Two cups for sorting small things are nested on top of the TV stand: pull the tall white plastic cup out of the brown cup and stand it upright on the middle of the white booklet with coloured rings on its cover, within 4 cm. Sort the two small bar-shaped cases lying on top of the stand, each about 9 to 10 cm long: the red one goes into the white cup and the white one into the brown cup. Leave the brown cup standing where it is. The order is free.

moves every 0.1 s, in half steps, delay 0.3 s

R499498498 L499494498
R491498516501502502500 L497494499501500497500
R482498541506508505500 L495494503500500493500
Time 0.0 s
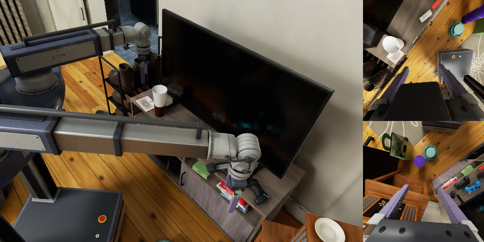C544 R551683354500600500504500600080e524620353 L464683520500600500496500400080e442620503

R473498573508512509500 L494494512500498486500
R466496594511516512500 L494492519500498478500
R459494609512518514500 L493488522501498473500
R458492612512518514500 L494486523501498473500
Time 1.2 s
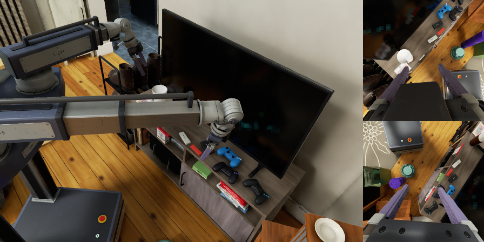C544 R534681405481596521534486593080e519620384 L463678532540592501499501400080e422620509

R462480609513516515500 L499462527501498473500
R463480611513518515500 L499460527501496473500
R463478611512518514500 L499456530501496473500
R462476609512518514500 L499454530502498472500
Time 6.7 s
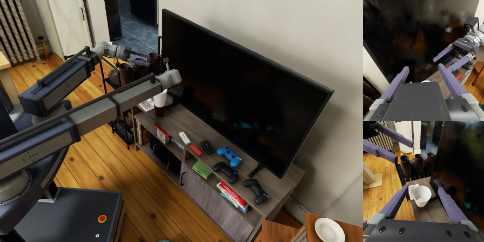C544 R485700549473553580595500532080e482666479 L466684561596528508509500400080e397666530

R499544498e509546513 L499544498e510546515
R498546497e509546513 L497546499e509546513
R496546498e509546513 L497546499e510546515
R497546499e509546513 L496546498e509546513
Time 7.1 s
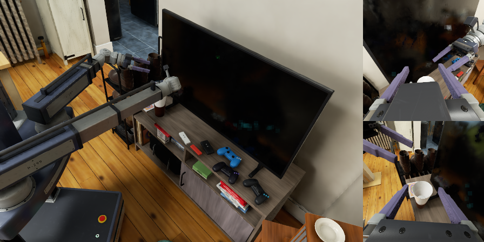C544 R485710549473553580595500532080e483676479 L466694561596527508509500400080e397676530

R499544498e509546513 L498544497e509546513
R499546498e509546513 L499546498e509546513
R499544498e508546511 L499546498e510546515
R499546498e509546513 L499546498e509546513
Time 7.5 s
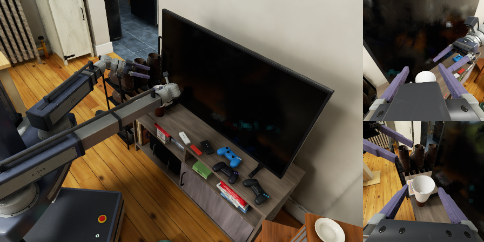C544 R485720549473553580595500532080e483686479 L466703561596527508509500400080e397686530

R499544498e508546511 L499544498e509546513
R499546498e508546511 L497546499e509546513
R499548498e508546511 L497548499e509546513
R499546498e508546511 L497546499e508546511
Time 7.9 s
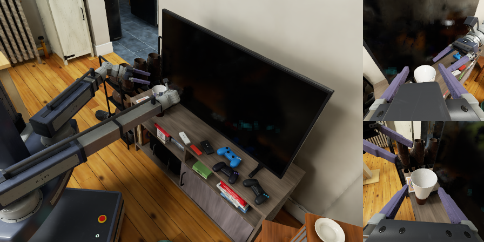C544 R485730549473553580595500532080e483696479 L466713561596527508509500400080e397696530

R497544499e508546511 L499544498e508546511
R497544499e508546511 L498544497e508546511
R499540498e507546510 L498542497e508546511
R499536498e509546506 L499536498e506546513
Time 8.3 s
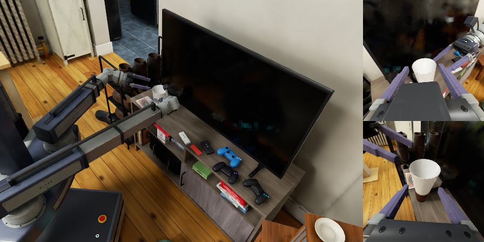C544 R485740549473553580595500532080e483706479 L466723561596528508509500400080e397706531

R499528498e507540507 L499528498e506540513
R499518498e508528509 L497520499e506528513
R499510498e507518510 L497510499e506518513
R499504498e507510510 L499504498e508510511
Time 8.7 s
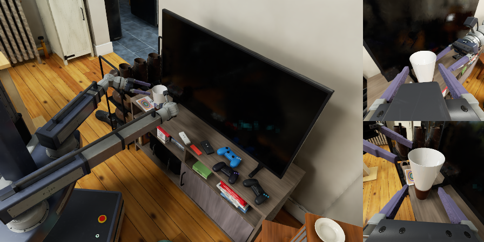C544 R485749549473552581595500532080e483716479 L466733561596526508509500400080e397716531

hold
hold
hold
R499496498 L497496499
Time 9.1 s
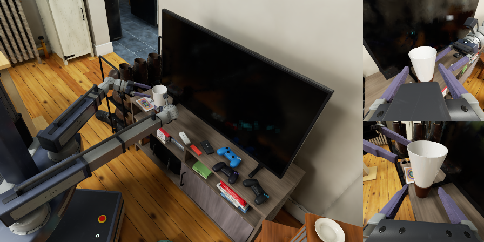C544 R485753549473552581595500532080e483720479 L466737561596526508509500400080e397720531

R499506498e507512510 L497506499e506512513
R499522498e507530510 L499524498e508530511
R499540498e507542510 L499540498e508542511
R499550498e506546513 L499550498e508546511
R497552499e505548514 L497554499e509548513
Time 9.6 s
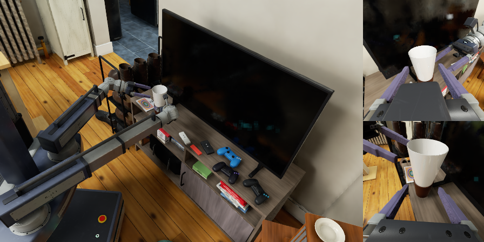C544 R485754549473552581595500532080e483721479 L466738561596526508509500400080e397721531

R497548499e506546513 L499550498e508546511
R499546498e507546510 L499546498e508546511
R499538498e507546507 L499538498e505546511
R499524498e509538506 L497526499e505538511
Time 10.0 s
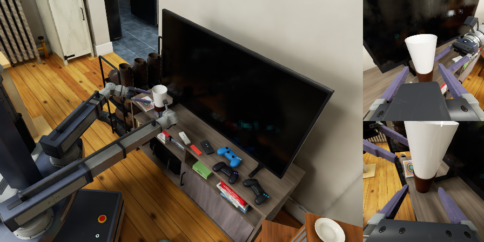C544 R485765549473553580595500532080e483730479 L466749561596527508509500400080e397730531

L497508499
hold
hold
L499494498
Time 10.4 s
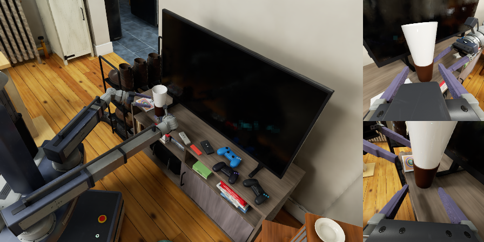C544 R485773549473552581595500532080e483740479 L466757561596526508509500400080e397740531

hold
R498494501
R494494516 L516494501
R486494536 L538494503
R482494554 L557494504
R476494563 L565492506
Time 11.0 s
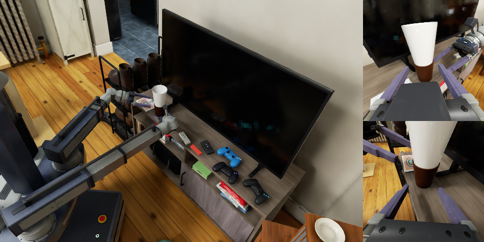C544 R485773549473552581595500532080e483740479 L466757561596526508509500400080e397740531

R478494556 L558492506
R482492544 L544492504
R489492527 L527492501
R494492516 L517492500500500500500
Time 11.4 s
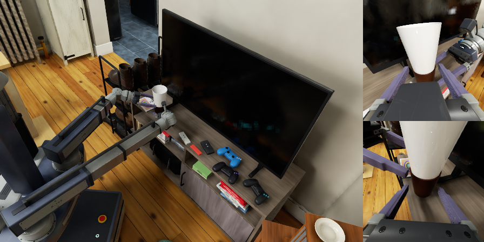C544 R481773558473552581595500532080e481740488 L476757562596526508509500400080e405740533

R497492507
R497492502
hold
hold
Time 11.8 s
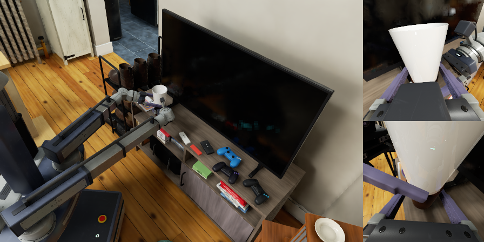C544 R479773565473552581595500532080e479740494 L483757563596526508509500400080e411740534

L499494498
hold
R499492498500500500487 L499494498500500500489
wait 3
R499494498502500499493
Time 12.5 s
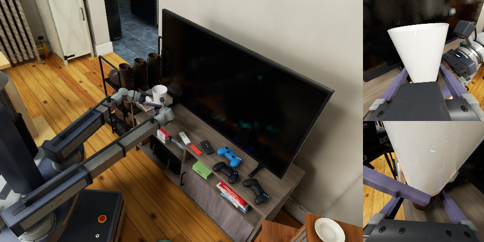C544 R479773566473552581595500532080e479740495 L484757563596526508509500400080e412740534

L497492499502500499493
hold
R499494498500500500500 L499494498500500500500
hold
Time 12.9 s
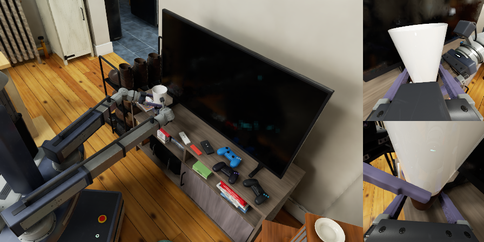C544 R479773566473552581595500532071e479740495 L484757563596526508509500400072e412740534

L499490498500500500500
L497484499502500496508
L496474501502500492500
L494468499499500488500
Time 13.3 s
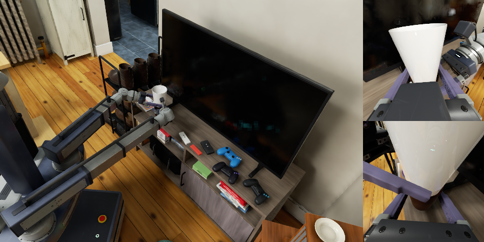C544 R479773566473551581595500532071e479740494 L484757563596525508509500400070e412740534

L496466498501500487500
L496468498502500489500
L497474499502500492506
L497478499500500493500
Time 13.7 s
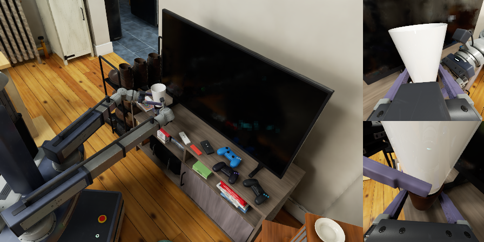C544 R479773566473551581595500532071e479740494 L483753563598519508509500400071e411740534

hold
L499490498
hold
hold
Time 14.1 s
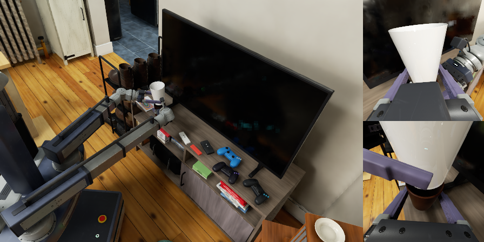C544 R479773566473551581595500532071e479740494 L483749563599513509509500400071e410740534

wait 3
R499494498499500498510 L491494504
L482494513
L471492525
L462492536500498500500
L455494544
